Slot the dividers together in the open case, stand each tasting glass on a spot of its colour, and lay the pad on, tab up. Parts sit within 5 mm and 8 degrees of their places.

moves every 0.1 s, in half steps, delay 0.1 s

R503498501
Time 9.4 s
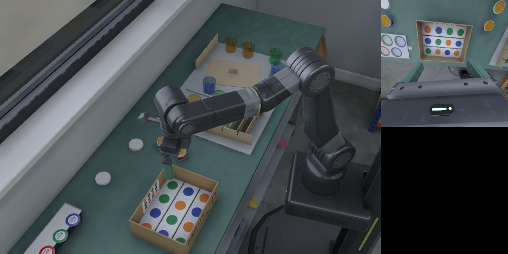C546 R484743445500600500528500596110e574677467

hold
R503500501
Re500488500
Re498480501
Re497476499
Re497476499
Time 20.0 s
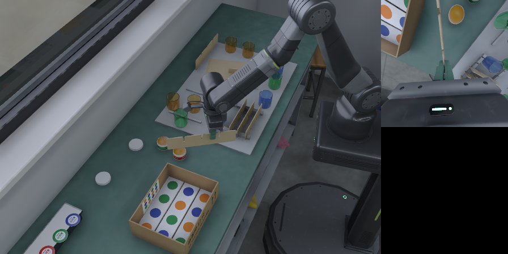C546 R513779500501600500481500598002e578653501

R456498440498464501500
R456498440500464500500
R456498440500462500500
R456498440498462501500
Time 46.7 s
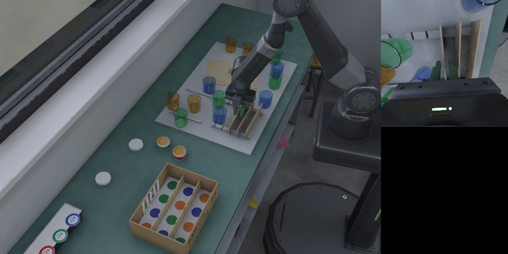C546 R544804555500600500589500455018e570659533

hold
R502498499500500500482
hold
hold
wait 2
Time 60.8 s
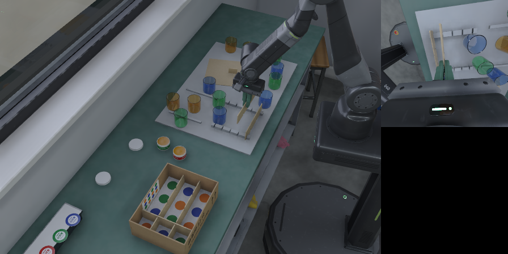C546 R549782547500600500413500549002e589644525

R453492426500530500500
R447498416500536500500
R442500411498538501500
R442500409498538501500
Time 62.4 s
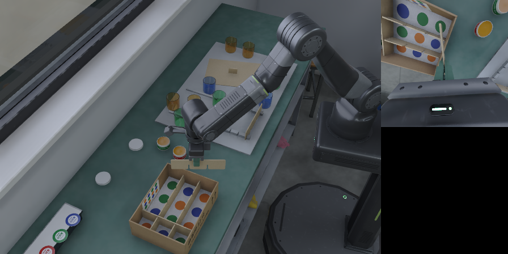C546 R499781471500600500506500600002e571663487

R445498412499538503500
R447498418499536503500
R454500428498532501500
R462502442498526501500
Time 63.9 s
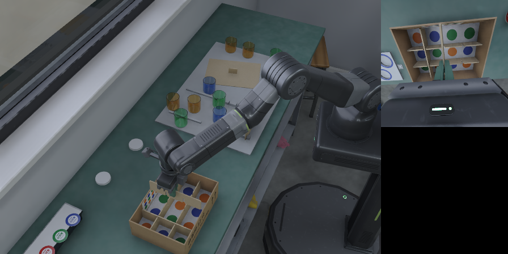C546 R481783445500600500544500590002e561684472

hold
R503508501
R503520501
R503532501
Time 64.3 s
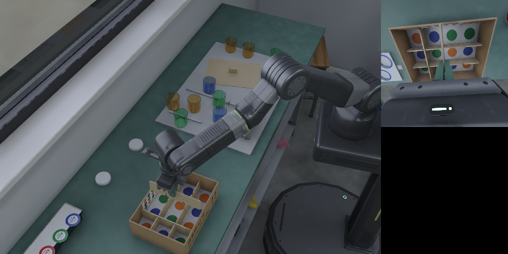C546 R481784445500600500544500590002e561684472

R503540501
R503546501
R503546501
R503544501
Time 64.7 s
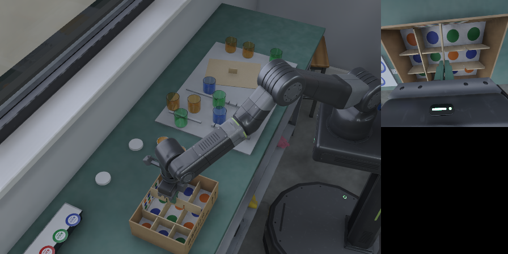C546 R481794445500600500544500590002e558689470

R503542501
R503532501
R503520501
R503508501
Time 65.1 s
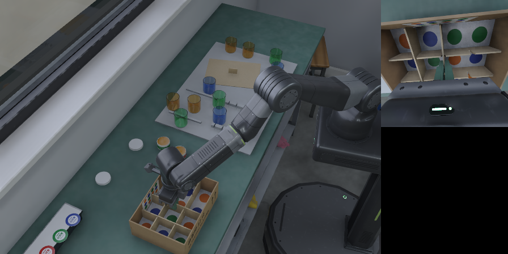C546 R481802445500600500544500590002e556694469

hold
hold
R501498502500500500510
hold
hold
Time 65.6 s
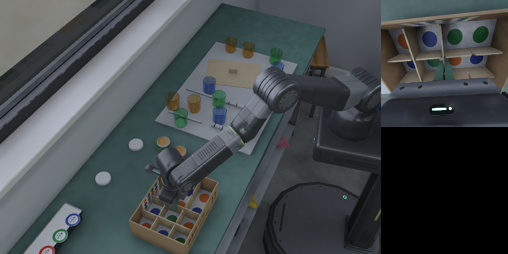C546 R481803445500600500544500590002e556695469

R503498501
hold
hold
hold
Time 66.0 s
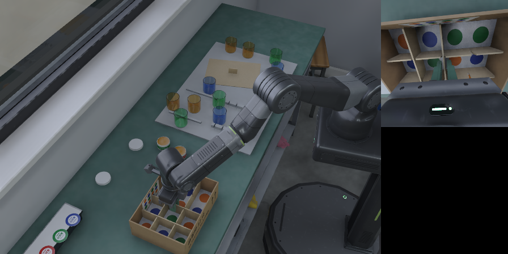C546 R481803445500600500544500590012e556695469

hold
R503484501
R503468501
R503442501
R503426503
R512434513500496500500
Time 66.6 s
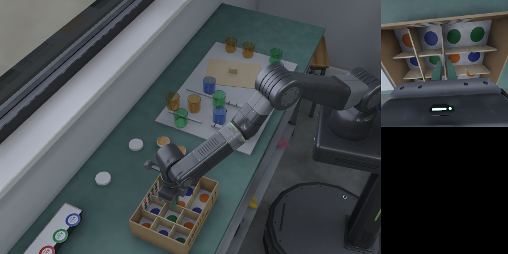C546 R481796445500600500544500590012e557691470

R521456526500490500500
R534478542500482500500
R546492559500474500500
R557498576500466500500
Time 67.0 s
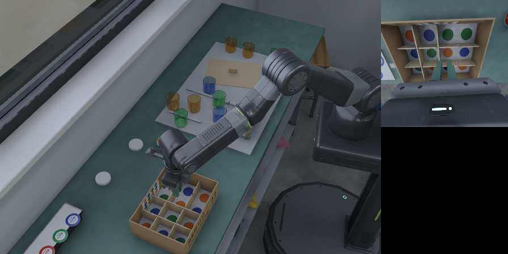C546 R485786450500600500537500593012e562681474

R564498584500462500503
R569496586500462500500
R569498586500462500500
R568498589502462499500
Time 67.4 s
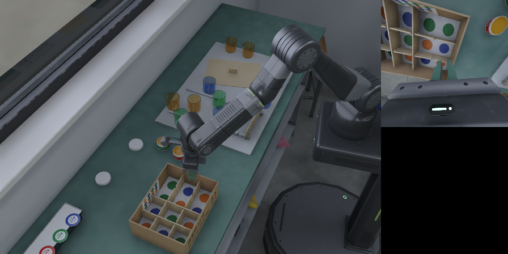C546 R498786467500600500511501599015e568668483

R568498587502462499500
R568498587500462500500
R568498587500462500500
R568498589502462499500
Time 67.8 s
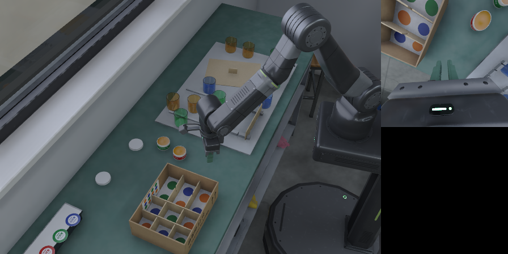C546 R513786486499600499482500598015e574658492

R568498587502462499500
R568498587502462499500
R568498589500462500500
R568498589500462500500
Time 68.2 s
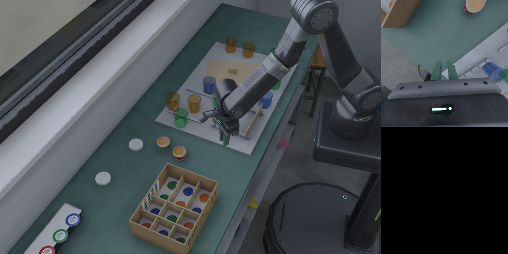C546 R527786505500600500454500589015e580651502

R568498587502462499503
R568500587502460499500
R567500585500460500500
R567498585500462500500
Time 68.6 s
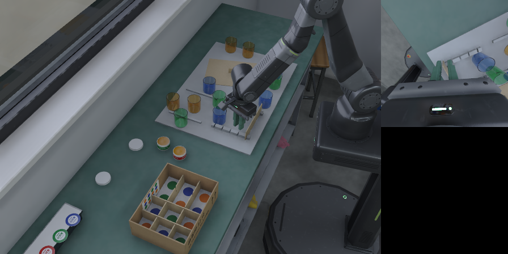C546 R542786524500600500431500572015e585647512

R563500582502464499500
R554510571502470499500
R543520554502476499500
R525526531502484499500
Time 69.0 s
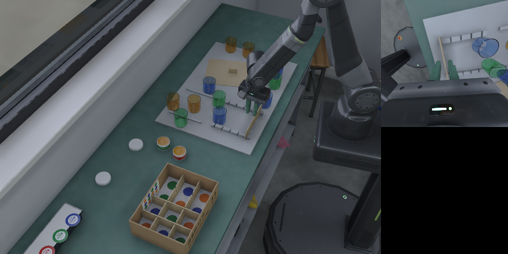C546 R555787541500600499414500552018e589644522

R510528513
R503518503
hold
hold
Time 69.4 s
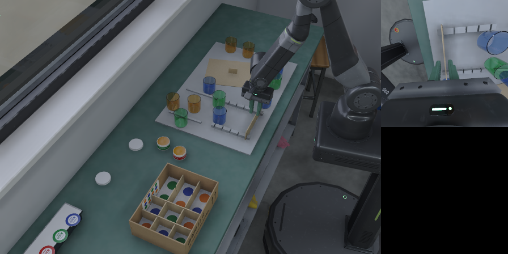C546 R559792546500600500411500545018e585647526

hold
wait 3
R499500498
hold
R502500499
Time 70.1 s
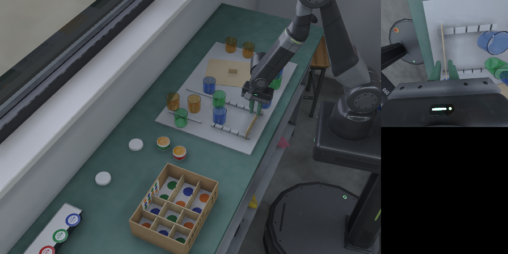C546 R558792545500600500411500545018e585647525

hold
hold
R502510499
R502524499
R500538500
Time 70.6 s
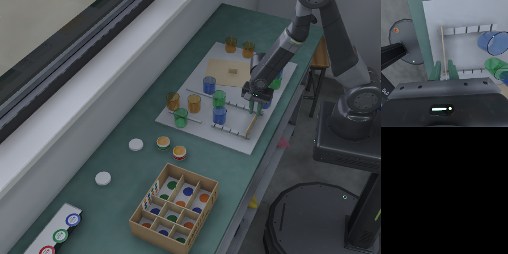C546 R559793545500600500411500546018e584648526

R500546500
R502540499
R502528499
R502514499
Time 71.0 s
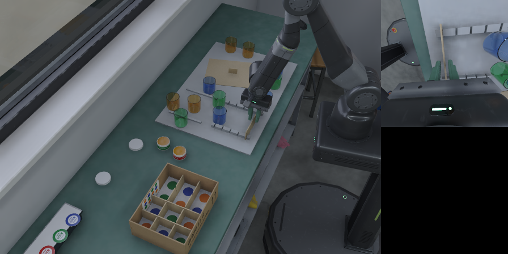C546 R558802545500600500411500546018e575655527

hold
hold
R503498501500500500482
hold
hold
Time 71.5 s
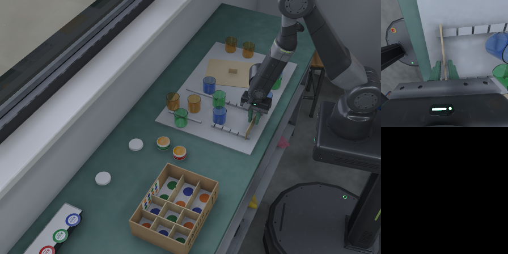C546 R558804545500600500411500545018e573656527

hold
hold
hold
hold
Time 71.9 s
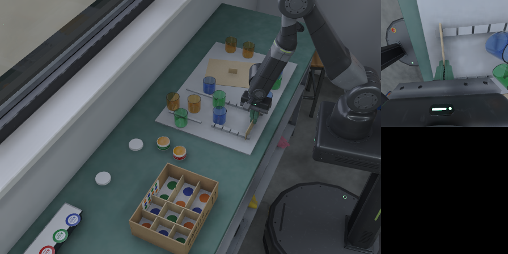C546 R558804545500600500411500546002e573656527

hold
R502486499
R502468499
R502442499
R501420497
R497412493500504500500
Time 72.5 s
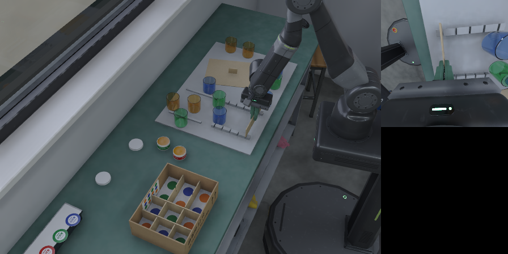C546 R558798545500600500411500546002e579651526

R490422487500508500500
R477450470500514500500
R464476454500522500500
R452492440500532500500
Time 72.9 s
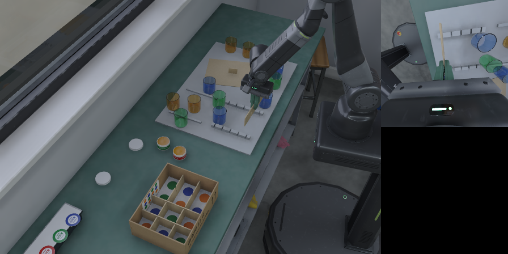C546 R556782542500600500414500551002e595642522

R444498430498536501500
R442500426498538501500
R442500426498538501500
R442498426498538501500
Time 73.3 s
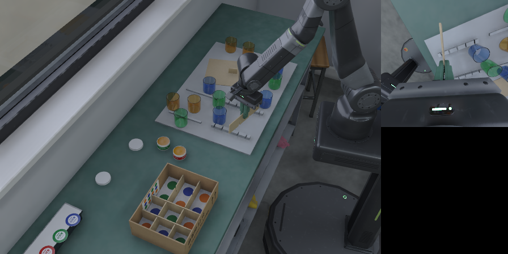C546 R544781528500600500430500571002e591643514

R442498426500538500500
R442500426500538500500
R442500426498538501500
R442498426498538501500
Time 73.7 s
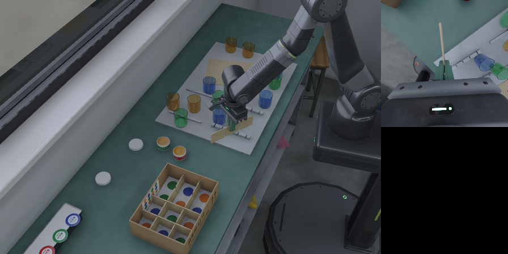C546 R531781511501600501453500588002e585648506

R442498426499538503500
R443500428501538502500
R443500428500538500500
R443498428498538501500
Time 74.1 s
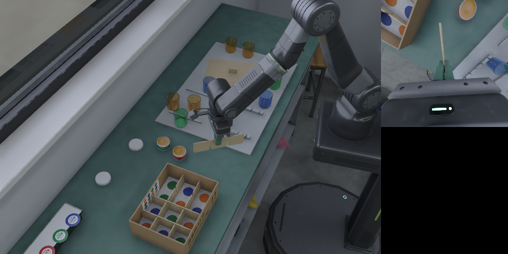C546 R517781495500600501480499598002e579653498

R443498428498538501500
R445498427498538501500
R444498426498538501500
R443498428500538500500
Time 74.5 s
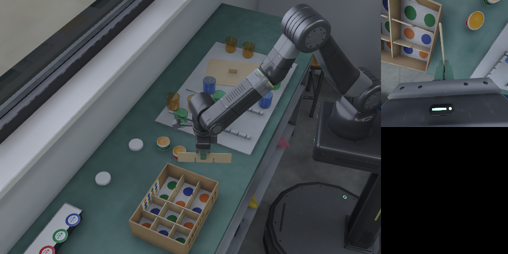C546 R504781479500600500509500600002e573661490

R446498431501538502500
R452500440499532503500
R463500450498526501500
R476506469500518500500
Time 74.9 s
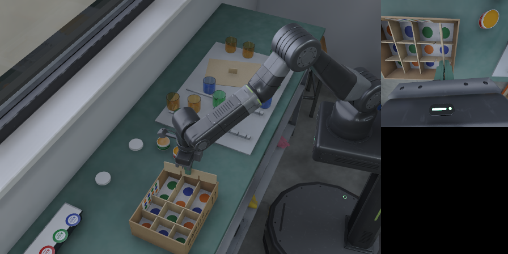C546 R492781464500600500535500593002e567670482

R487508484500510500500
R495506493
hold
hold
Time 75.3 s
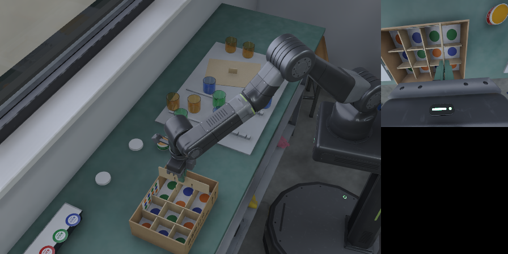C546 R488783459501600500544500590002e564675479

hold
hold
hold
R503496503
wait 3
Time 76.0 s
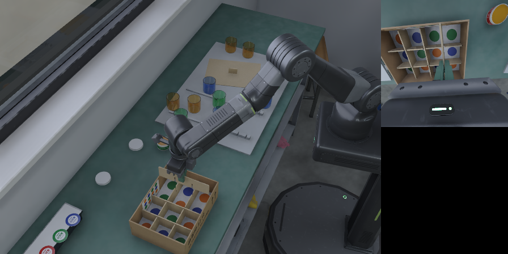C546 R488783459500600500544500590002e564674479

R503508501
R503520501
R503534501
R503542501
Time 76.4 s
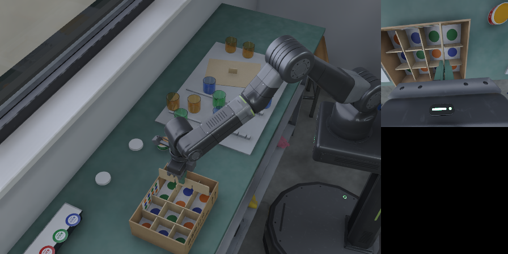C546 R488786459500600500544500590002e563676479

R503546501499500503500
R503546501
R503544501
R503542501
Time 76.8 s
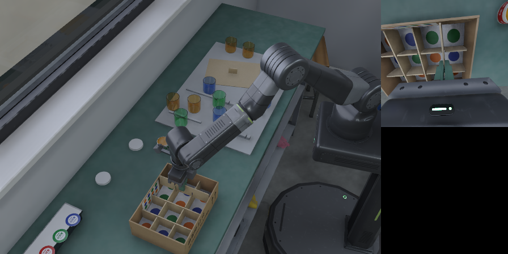C546 R488796459500600500544500590002e560680477

R503532501
R503520501
R503508501
hold
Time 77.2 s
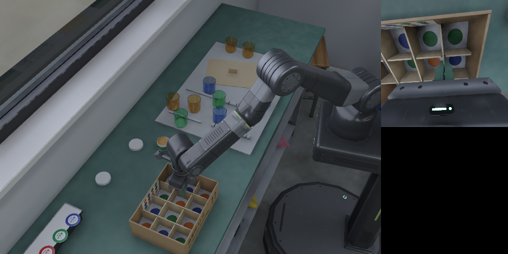C546 R488803459500600500544500590002e558685476

hold
R503498501500500500510
hold
hold
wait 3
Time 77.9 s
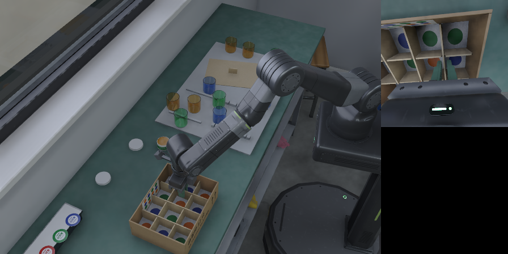C546 R488803459500600500544500590012e558685476

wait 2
R501484502
R501468502
R503444501
R504430505
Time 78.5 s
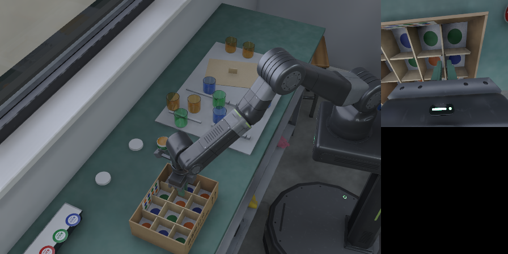C546 R488800459500600500544500590012e559683476

R501434519
R499454539
R495478569
R494492593
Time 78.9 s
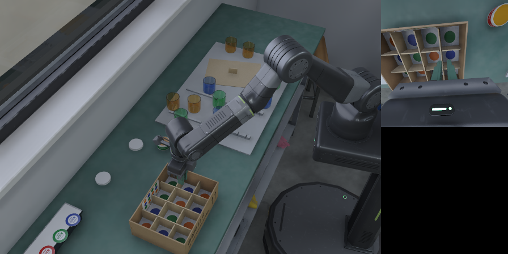C546 R488787463500600500544500590012e562676480

R493498606
R492496609500500500503
R495498610
R495498610
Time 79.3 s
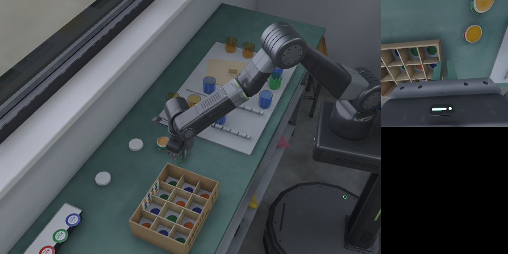C546 R486786485500600499544500590012e561672492

R493498611
R493498611
R492498609
R492498609
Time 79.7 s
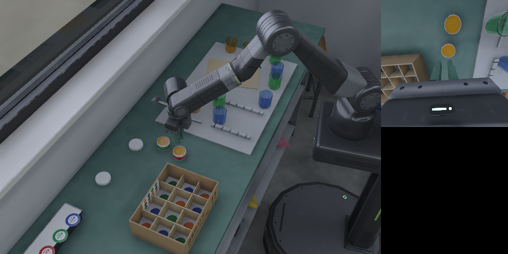C546 R485786509500600499544501590015e558671504

R493498611
R495498610
R495498610
R492500609503502501503
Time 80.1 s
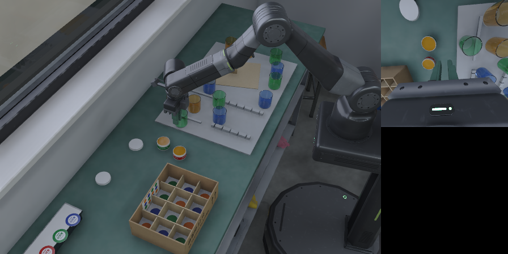C546 R483786533500600499544501590015e556673517

R492498609
R494498608500500500500
R495498610
R492500609
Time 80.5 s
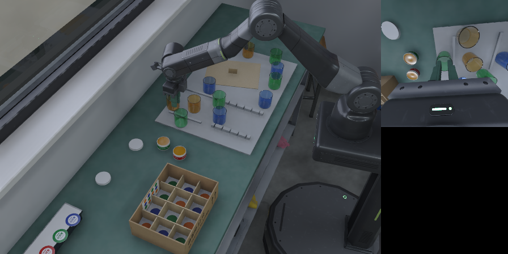C546 R481786556500600500544500590015e554677530

R493502600
R495504588
R497510562
R499514535
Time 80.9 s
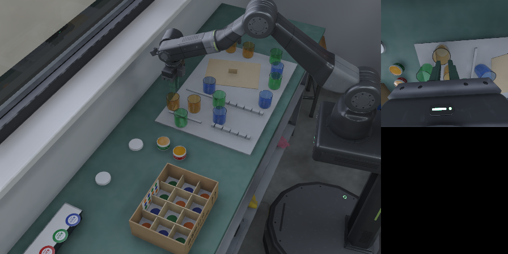C546 R479787578500600499544500590018e552683542

hold
R501500502
hold
R502500499
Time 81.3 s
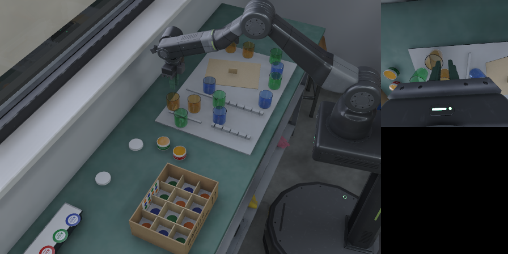C546 R479789583500600500544500590018e551686545

hold
hold
R501498497
R500498496
hold
